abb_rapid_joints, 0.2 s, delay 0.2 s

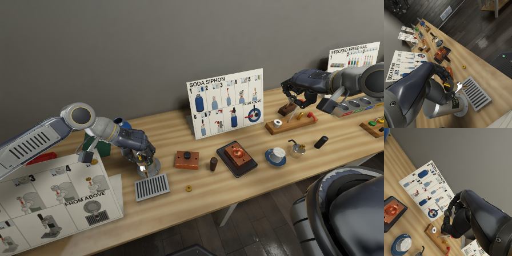R joints 107 85 -71 109 89 -58 -18, 421 -457 377, 27 -20 -94, 94 27 21, 9, tips 17 30 106, 18 62 108, 6 45 64, -10 42 58, -22 41 52. L joints 37 81 -93 87 111 -64 -56, 450 54 217, 0 1 -100, 15 99 1, 27, tips 15 -25 124, 24 -67 125, 6 -68 125, -10 -40 58, -21 -40 53. Torso joints 667. Base. Head -17 49. Camera 107 -24 726, 63 -20 -75, -30 -95 0
T_ROB_R: MoveAbsJ [106.6,84.6,-71.3,109.4,89.2,-58.0,-17.6], vmax, fine, tool0;
T_ROB_R: g_MoveTo 8.7;
T_ROB_R: Set_thumb [17.3,29.5,106.1];
T_ROB_R: Set_index [17.9,61.8,107.6];
T_ROB_R: Set_middle [6.4,44.7,64.1];
T_ROB_R: Set_ring [-9.9,42.4,57.6];
T_ROB_R: Set_little [-21.6,41.5,51.7];
T_ROB_L: MoveAbsJ [37.3,81.0,-93.2,87.0,110.9,-63.8,-56.4], vmax, fine, tool0;
T_ROB_L: g_MoveTo 27.4;
T_ROB_L: Set_thumb [14.6,-25.1,124.1];
T_ROB_L: Set_index [24.4,-67.4,125.5];
T_ROB_L: Set_middle [6.1,-67.5,125.0];
T_ROB_L: Set_ring [-9.6,-40.0,58.2];
T_ROB_L: Set_little [-21.3,-40.3,52.8];
Set_torso [667.2];
Set_base [0.0,0.0,0.0];
Set_head [-17.3,48.7];

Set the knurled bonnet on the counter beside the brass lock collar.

T_ROB_R: MoveAbsJ [106.6,84.1,-71.9,109.5,88.6,-57.6,-17.6], vmax, fine, tool0;
T_ROB_R: g_MoveTo 5.3;
T_ROB_R: Set_thumb [17.1,31.3,104.6];
T_ROB_R: Set_index [18.5,57.0,105.7];
T_ROB_R: Set_ring [-10.0,42.1,57.5];
T_ROB_R: Set_little [-21.0,40.6,52.3];
T_ROB_L: MoveAbsJ [42.3,91.5,-105.4,103.5,89.4,-37.9,-3.2], vmax, fine, tool0;
T_ROB_L: g_MoveTo 12.3;
T_ROB_L: Set_thumb [16.6,-42.1,120.1];
T_ROB_L: Set_index [22.2,-56.2,122.6];
T_ROB_L: Set_middle [6.2,-59.4,122.1];
T_ROB_L: Set_ring [-10.5,-41.5,56.7];
T_ROB_L: Set_little [-21.3,-41.3,50.8];
Set_torso [671.5];
Set_head [-17.2,48.6];
